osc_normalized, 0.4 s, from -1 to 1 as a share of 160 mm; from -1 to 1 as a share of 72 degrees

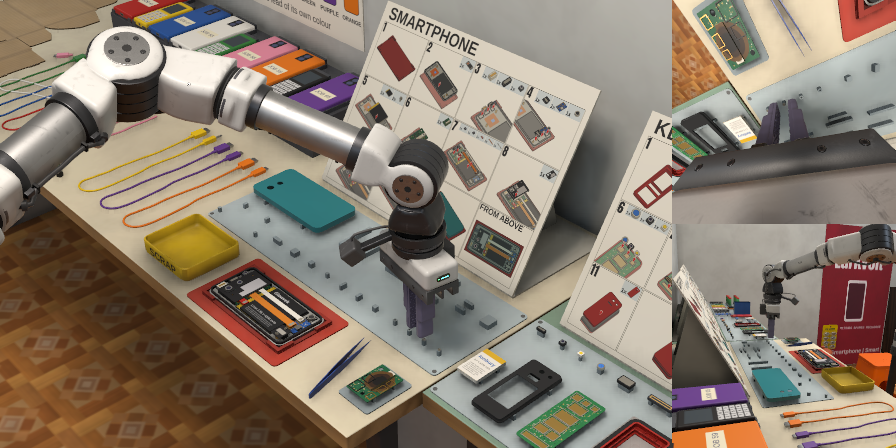R 724 -312 39, 1 -1 -100, 44 90 -1, 13. Camera -232 -897 949, 67 49 -56, 57 -82 -5

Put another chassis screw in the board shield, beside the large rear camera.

[0.000, -0.005, -0.043, 0.001, -0.001, 0.009, 0.76]
